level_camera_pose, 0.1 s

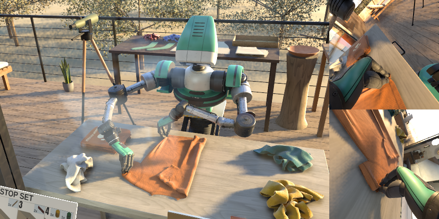R -218 912 1200, -10 93 -37, 95 -2 -30, 0, tips 17 41 125, 22 54 126, 5 49 127, -12 47 122, -28 49 109. L -26 916 1522, 1 100 1, 95 -1 -31, 0, tips 15 -39 125, 21 -52 126, 2 -50 125, -13 -47 122, -28 -49 109. Base. Camera 1733, -2 45 89, 100 4 0
R446728550490593463595498470000t500500500i500500500m500500500r500500500l500500500 L493729630501600501595499469000t500500500i500500500m500500500r500500500l500500500 B500500500

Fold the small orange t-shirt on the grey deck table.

R447724550488593464595501470000t504539476i498477489m500487492l500501500 L494728630499600501595502469000t506457476i497526487m503510494l501499500
